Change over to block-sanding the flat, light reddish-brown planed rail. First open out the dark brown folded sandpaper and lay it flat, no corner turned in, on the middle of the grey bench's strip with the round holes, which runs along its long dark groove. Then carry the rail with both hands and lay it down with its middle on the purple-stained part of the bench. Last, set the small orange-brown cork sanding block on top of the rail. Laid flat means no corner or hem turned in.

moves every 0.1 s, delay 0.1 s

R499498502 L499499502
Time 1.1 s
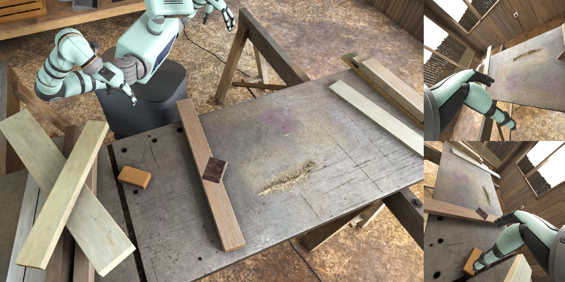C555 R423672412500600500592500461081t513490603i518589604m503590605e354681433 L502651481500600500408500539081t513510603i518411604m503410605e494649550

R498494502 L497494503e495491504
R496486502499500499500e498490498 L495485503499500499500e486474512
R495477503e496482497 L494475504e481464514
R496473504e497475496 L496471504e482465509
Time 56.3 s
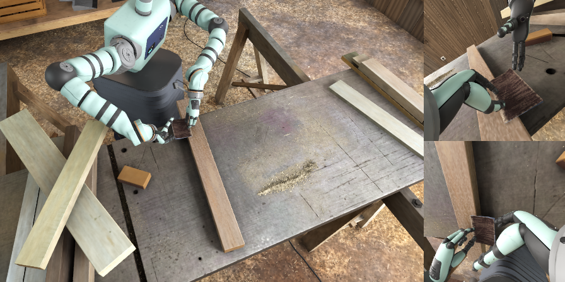C555 R457730425553521582489598482081t513489603i517589604m503590606e379657421 L472741440467594491471499596009t513476604i513445605m505464561e504691537

R501504502
R502502502
R503501503
hold
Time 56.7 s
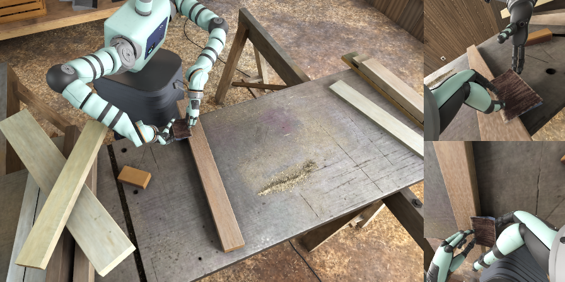C555 R459732426553521582489598482081t513489603i517590604m503590606e380658420 L472741440467594491471499596009t513476604i513445605m505464561e504691537

hold
hold
R501498502497500502500
R502499504493500505500
R502499506489500507500
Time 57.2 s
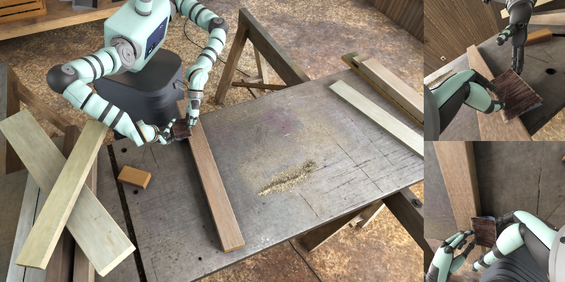C555 R459732426553523582488597481081t513489603i517590604m503590606e380658420 L472741440467594491471499596009t513476604i513445605m505464561e504691537

R503498507487500508500
R504498508486500509500
R504498507487500509500
R503498506490500506500
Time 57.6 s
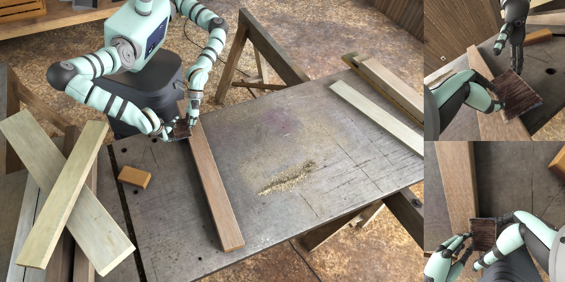C555 R460733428548544576476590463081t513489603i517590604m503590606e380656421 L472741440467594491471499596009t513476604i513445605m505464561e504691537

R501499504493500504500
R500499502496500502500
R500498502
hold
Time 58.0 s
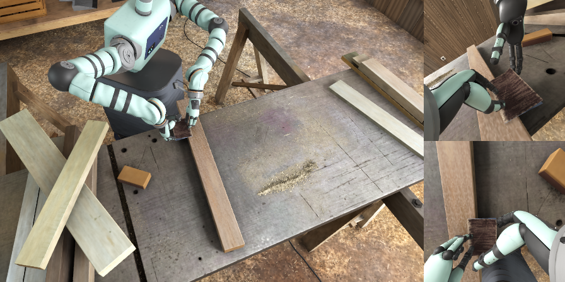C555 R461734430545556570470583453081t513489603i517590604m503590606e381656420 L472741440467594491471499596009t513476604i513445605m505464561e504691537

hold
R497497499506500497500
R496496497512500493500
R495496496514500491500 L499500501
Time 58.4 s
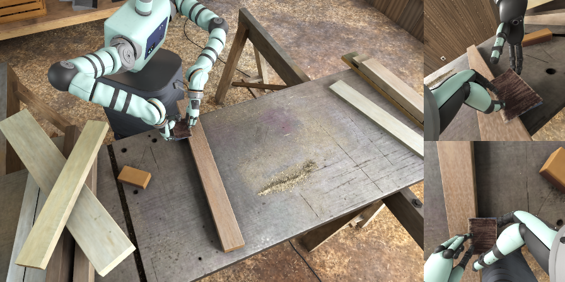C555 R461733429546552572471585456081t513489603i517590604m503590606e381656421 L472741440467594491471499596009t513476604i513445605m505464561e504691537

R495496496515500490500
R495495498515500490500
R495494499515500490500
R496493500515500490500
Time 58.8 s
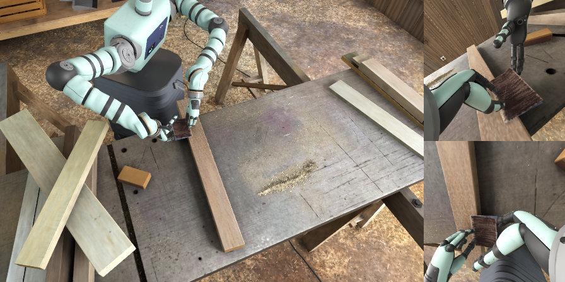C555 R459730428552524582487597480081t513489603i517590604m503590606e379657421 L472741440467594491471499596009t513476604i513445605m505464561e504691537

R497493502515500490500
R499494504515500490500
R503496505513500491500
R510500508508500495500
